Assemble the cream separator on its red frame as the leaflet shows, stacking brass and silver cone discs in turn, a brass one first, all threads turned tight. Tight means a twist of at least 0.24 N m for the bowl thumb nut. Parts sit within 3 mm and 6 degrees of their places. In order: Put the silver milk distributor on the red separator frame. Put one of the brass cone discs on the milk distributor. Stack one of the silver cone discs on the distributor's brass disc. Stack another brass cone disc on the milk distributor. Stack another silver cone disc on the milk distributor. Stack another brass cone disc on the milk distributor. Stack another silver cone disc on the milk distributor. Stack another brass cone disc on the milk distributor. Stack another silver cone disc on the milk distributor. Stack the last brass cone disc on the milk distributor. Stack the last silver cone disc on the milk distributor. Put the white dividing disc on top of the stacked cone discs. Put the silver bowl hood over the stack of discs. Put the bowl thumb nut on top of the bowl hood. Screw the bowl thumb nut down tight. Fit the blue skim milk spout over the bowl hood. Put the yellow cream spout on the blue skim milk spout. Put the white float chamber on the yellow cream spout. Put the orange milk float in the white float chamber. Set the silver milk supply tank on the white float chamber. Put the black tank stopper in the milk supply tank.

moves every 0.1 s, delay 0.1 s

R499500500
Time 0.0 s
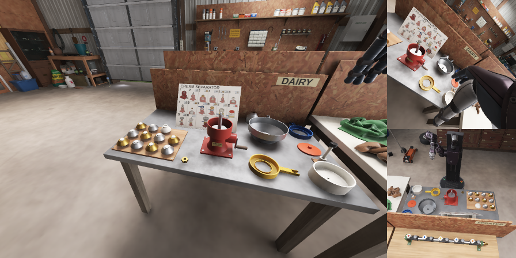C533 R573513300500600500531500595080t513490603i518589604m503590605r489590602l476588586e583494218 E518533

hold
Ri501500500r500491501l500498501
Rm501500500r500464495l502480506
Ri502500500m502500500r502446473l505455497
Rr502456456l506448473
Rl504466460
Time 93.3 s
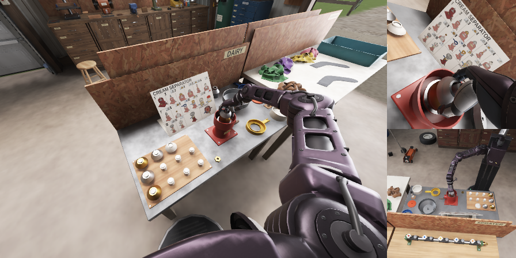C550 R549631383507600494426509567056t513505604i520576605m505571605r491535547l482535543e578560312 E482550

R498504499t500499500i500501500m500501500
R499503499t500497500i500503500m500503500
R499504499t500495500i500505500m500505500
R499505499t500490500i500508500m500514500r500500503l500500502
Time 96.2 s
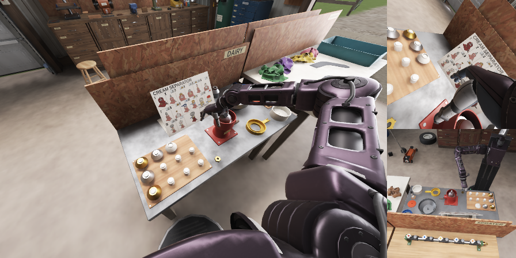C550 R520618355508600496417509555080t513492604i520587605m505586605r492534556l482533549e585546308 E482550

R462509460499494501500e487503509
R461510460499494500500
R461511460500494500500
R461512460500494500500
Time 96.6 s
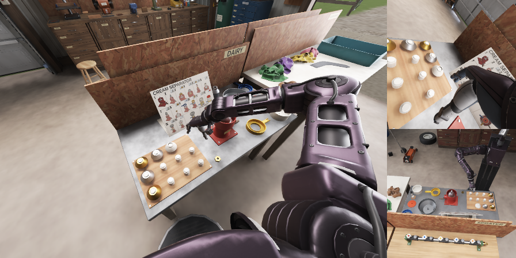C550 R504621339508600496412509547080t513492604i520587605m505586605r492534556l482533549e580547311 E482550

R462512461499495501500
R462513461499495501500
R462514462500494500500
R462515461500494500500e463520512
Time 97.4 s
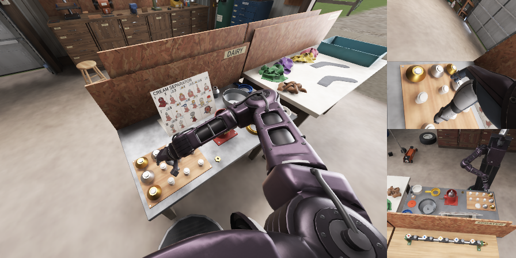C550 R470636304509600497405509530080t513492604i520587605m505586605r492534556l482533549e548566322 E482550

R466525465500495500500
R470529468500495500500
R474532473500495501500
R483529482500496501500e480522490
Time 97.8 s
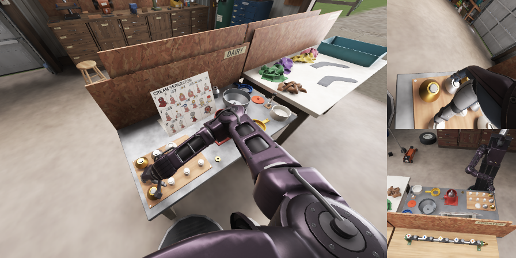C550 R458648291509600498403509523080t513492604i520587605m505586605r492534556l482533549e532580318 E482550

R492523491501497500500
R498512497501498500500
hold
hold
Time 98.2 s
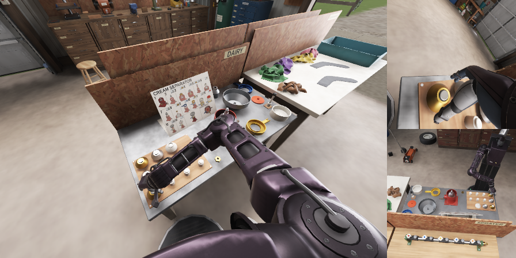C550 R455654289509600499402509520080t513492604i520587605m505586605r492534556l482533549e529584316 E482550

R500500499
hold
hold
R500501500
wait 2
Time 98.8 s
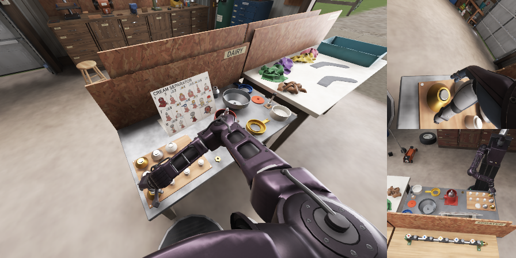C550 R456655289509600499402509520080t513492604i520587605m505586605r492534556l482533549e529584316 E482550

hold
R499509500
R499518500499500500500
R500522500
R500522500
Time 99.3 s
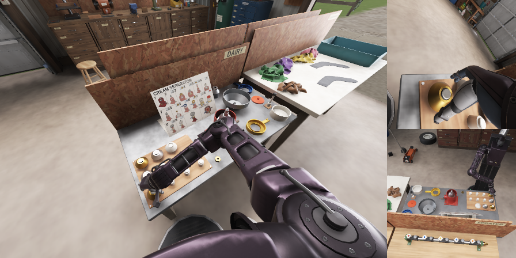C550 R455659289509600498402509520080t513492604i520587605m505586605r492534556l482533549e529586315 E482550

R500518499
R499512499
R500506499
hold
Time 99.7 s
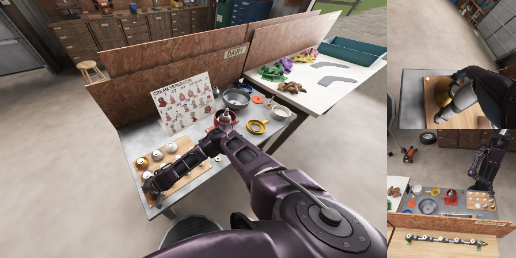C550 R456666289509600498402509520080t513492604i520587605m505586605r492534556l482533549e529591313 E482550

hold
Rt500507500i500496500m500494500
Rt500513500i500489500m500488500
Rt500512500i500489500m500488500
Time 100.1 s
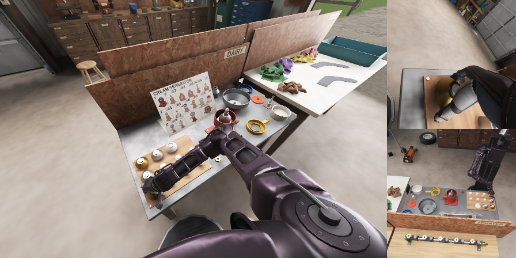C550 R456667289508600498402508520075t513496605i520583606m505585605r492534556l482533549e529591312 E482550

Rt499511500i500490500m500487501
Rt500503500i500501500m500501500
Rt500507500i499499500m500502500r500500499
Rt501512501i499496501m500502500r500500497l500500498
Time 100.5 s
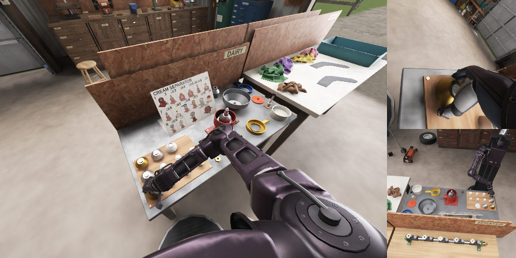C550 R456667289508600498402509520061t512502604i520578605m505574605r492534556l482533549e529591312 E482550

Ri499494501m500499500
Rt501514500i500490501m500495500
Ri500490500r500500498l501500498
Rt501513499i500491500m500495499r500500498
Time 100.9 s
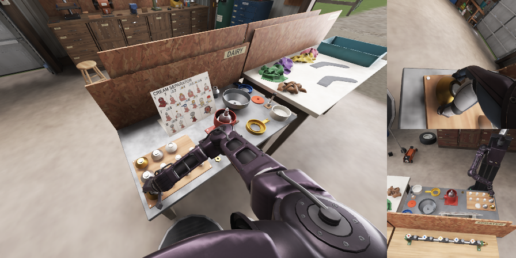C550 R456667289508600498402509520058t513505605i520578606m505573605r492534553l482533547e529591312 E482550

Ri499492500m500497500r500500498l500500498
hold
R499499500m500499500r500500498l500500498
R499492500
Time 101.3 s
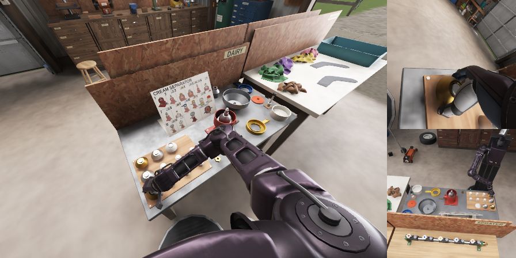C550 R456667289509600498402509520056t513504605i520576605m505571605r492534551l482533545e529591312 E482550

R499484499e499489506
R499479500r500501498l500501499e499485508
R501476500500501500500e501485508
R506469506500503500500e509480511
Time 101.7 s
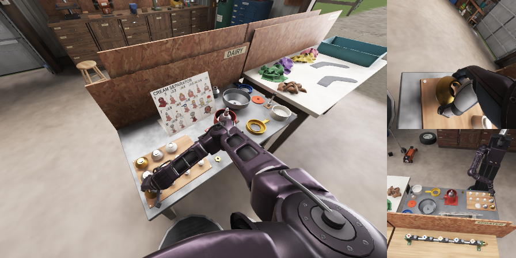C550 R456658289508600498403508521056t513505604i520577605m505571605r492534548l482534544e530586315 E482550

R513463514500504500500e517473513
R522463522500505500500
R528465528500505500500
R532468531500505499500
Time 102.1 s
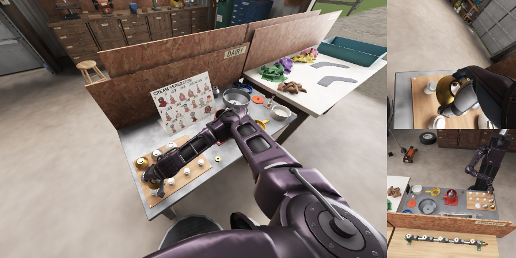C550 R465643298507600497404508527056t513505604i520577605m505571605r492534548l482534543e541574321 E482550

R533472533500506499500
R534475535500506499500e541467500
R535477536500506500500e541467496
R535479536500506500500
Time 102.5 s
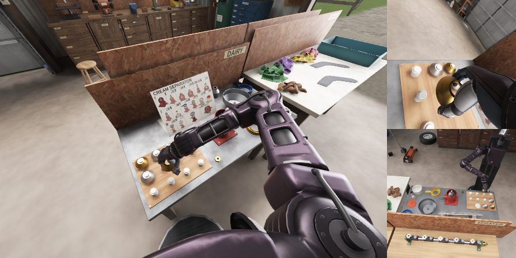C550 R479632313507600497407508536056t513505604i520577605m505571605r492534548l482534543e559560321 E482550

R536481536500505499500t502513500i499492501r500501499l500501499
R536482536500505499500
R537482537500506500500
R536484537500506500500
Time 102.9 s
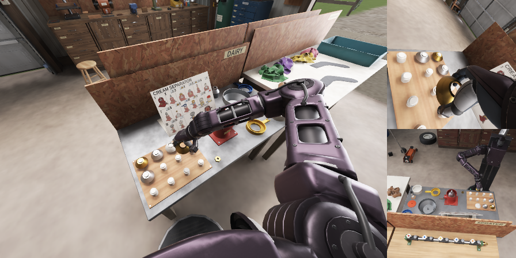C550 R493625327507600496410508542057t513505605i520577605m505572605r492535547l482535543e570552317 E482550

R537485537501506499500
R537486538501506499500e519486487
R537487538500506499500e517491488
R537487537500505499500e515497489
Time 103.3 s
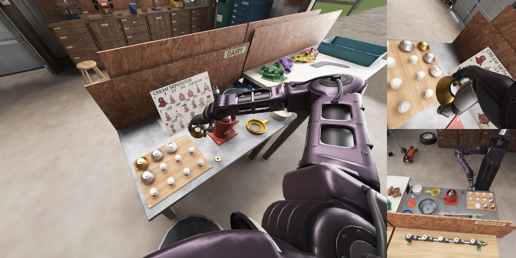C550 R509618344507600496414508550057t513505605i520578605m505572605r492535547l482535543e581546310 E482550

R537488537500505500500e512500491
R538490538501506500500e509501493
R538491538501506499500
R539492539500506499500
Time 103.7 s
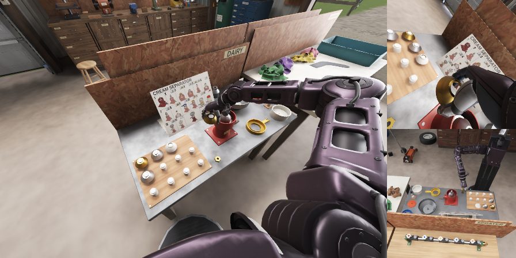C550 R526614361506600495418508557057t513505605i520578605m505572605r492535547l482535543e586546307 E482550

R538494539500505500500
R536498537501505499500
R533501534501505499500
R526505526501504499500
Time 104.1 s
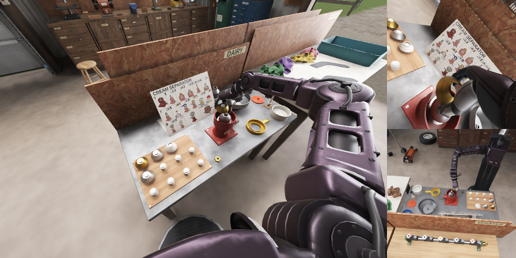C550 R542612377506600494423508563057t513505605i520578605m505572605r492535547l482535543e585549308 E482550

R516509516501503499500
R507507507
hold
hold
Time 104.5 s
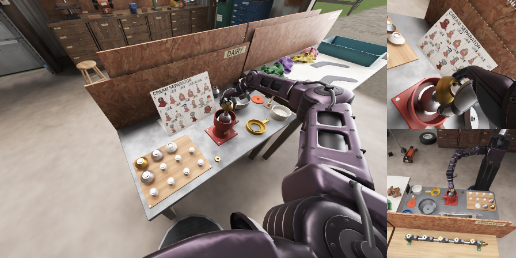C550 R548615384506600494425509566057t513505605i520578605m505572605r492535547l482535543e581553310 E482550

hold
hold
R500499499
hold
hold
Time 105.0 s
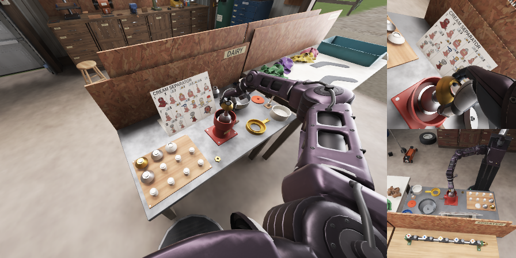C550 R548615384507600495426509566057t513505605i520578605m505572605r492535547l482535543e581553310 E482550

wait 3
R499498498
hold
hold
R499499499
hold
R499501499
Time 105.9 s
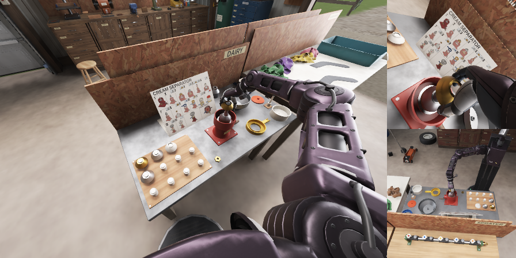C550 R548615384507600495426509566057t513505605i520578605m505572605r492535547l482535543e581553310 E482550

R500510499
R500519499
R500525499t500512499r499501500e495511502
R500526499e493511504
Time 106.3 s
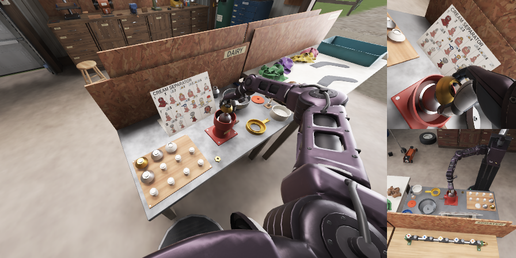C550 R549621384507600494426509566057t513505605i520578605m505572605r492535547l482535543e581555311 E482550

R499523499
R499517498t501509500i499493501m500499500
R499510498t501503500i500498500
R499505499t500499500i500502500m500501500
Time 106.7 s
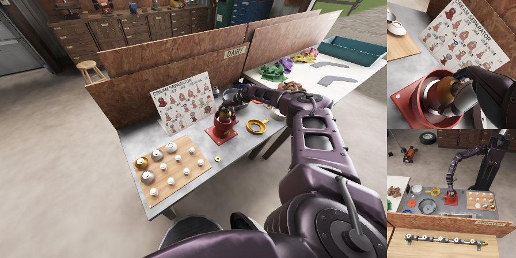C550 R549631384507600494426509566056t513505604i520577605m505572605r491536547l482535543e578560312 E482550

R499504499t500497500i500504500m500503500
R499504499t500495500i500506500m500506500
R498504499t500491500i500506500m500513500r500499503l500499503
R498504499t500491500i500503500m500513500
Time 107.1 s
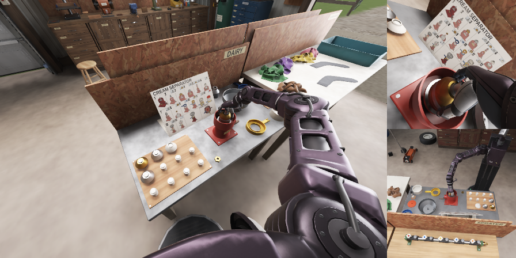C550 R548633384507600495426508566066t513500604i520583605m505577605r491536547l482535543e577562312 E482550

R499502499t500496500m500510500r500498506l501498505
Ri500499500m500501500l500499502
Ri500499500r500500503l501498503
Rm500498500r500500502
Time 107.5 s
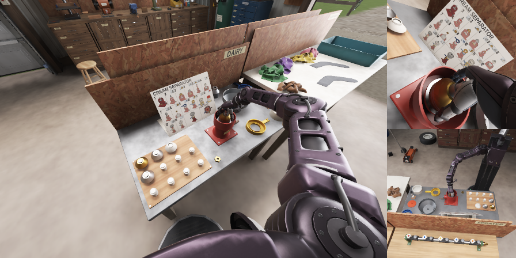C550 R548634384507600495426508566077t513495604i520584605m505585605r491534553l482533547e577563313 E482550

hold
Rl500500501
R499498499r500500501
R499490499
R499481499l500501501
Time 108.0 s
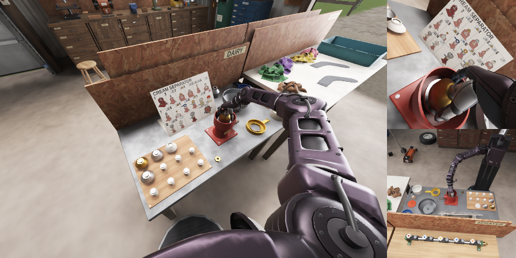C550 R548633384507600495426509566076t513495604i520584605m505584605r491534555l482532549e577563313 E482550

R500476498
R500475498
R499474499
R499475499
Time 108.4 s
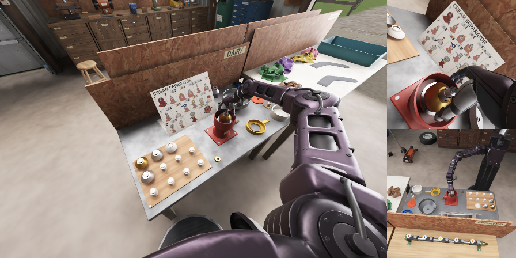C550 R548623384507600495426509566076t513495604i520584605m505584605r491534555l482533550e579558312 E482550

R496478497
R490482494t500497500i500503500m500503500e504487499
R478490489e501488499
R465496484e499489500
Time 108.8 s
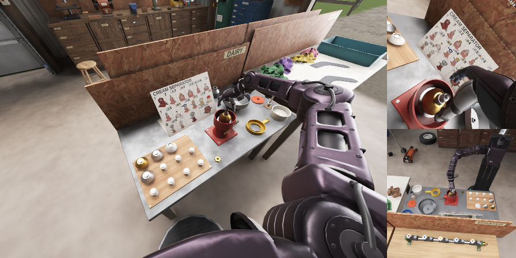C550 R545615383507600495426508566080t513493604i520586605m505585605r491534555l482533550e581553311 E482550

R456502479e496490502
R452505477e492490504
R450506476e486490508
R450508476e483496510
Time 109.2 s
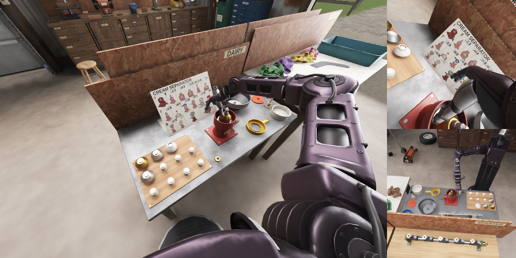C550 R527616374507600495426509566080t513492604i520587605m505587605r491534555l482533550e579547312 E482550

R450510476499501501500e482502510
R450511477
R451512477
R451512477
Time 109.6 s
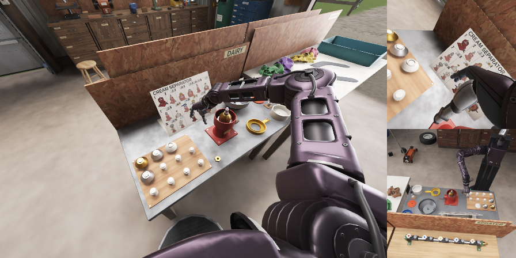C550 R503621363506600494426509567080t513492604i520587605m505587605r491534555l482533550e568546317 E482550

R452514477
R452515477
R453516477e465511509
R453518477e462512508
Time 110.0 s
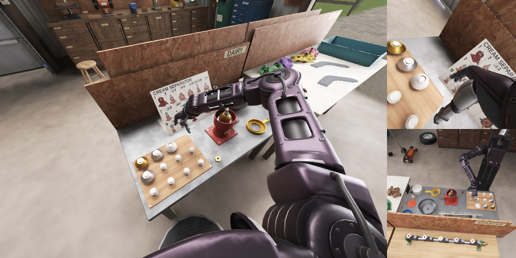C550 R485627355506600494426509567080t513492604i520587605m505587605r491534555l482533550e557549321 E482550

R453519478
R455521479
R456524479
R458527480
